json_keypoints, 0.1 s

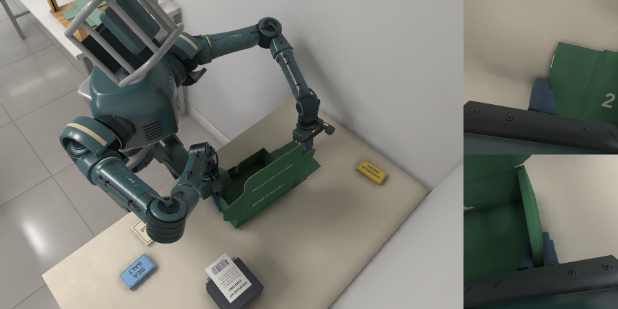R 369 -82 23, 46 -22 -86, -42 -91 1, 9. L 540 285 14, 27 -5 -96, -39 -92 -6, 0. Base. Camera 612 -521 1046, -25 51 -82, 88 47 3
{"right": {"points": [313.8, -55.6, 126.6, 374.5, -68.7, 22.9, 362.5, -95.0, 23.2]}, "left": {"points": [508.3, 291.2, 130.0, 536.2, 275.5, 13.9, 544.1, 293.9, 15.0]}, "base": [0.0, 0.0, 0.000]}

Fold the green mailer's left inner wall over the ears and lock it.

{"right": {"points": [312.9, -54.1, 121.9, 373.0, -72.6, 19.1, 364.1, -92.1, 19.6]}, "left": {"points": [508.2, 288.8, 130.1, 535.6, 272.5, 14.0, 543.5, 290.9, 15.0]}, "base": [0.0, -0.1, 0.000]}
